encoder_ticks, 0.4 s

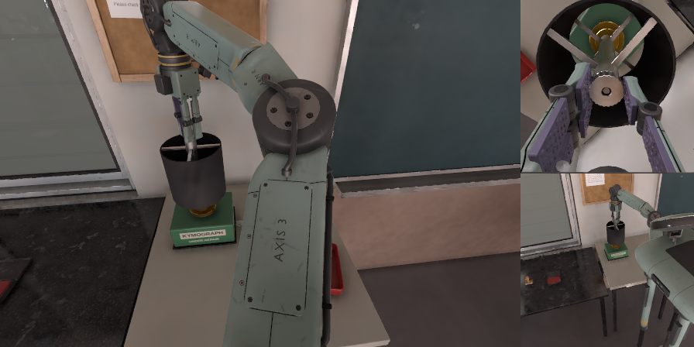R joints 36 121 -89 59 -62 106 88, 812 -21 345, 0 1 -100, 87 49 0, 29. Torso joints 609. Base. Camera 239 -26 614, 77 -24 -59, -30 -95 0
2455,3428,1032,2717,1340,3256,3047,29,609,0,0,2048

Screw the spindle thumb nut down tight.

2452,3428,1034,2716,1334,3260,3306,20,609,0,0,2048
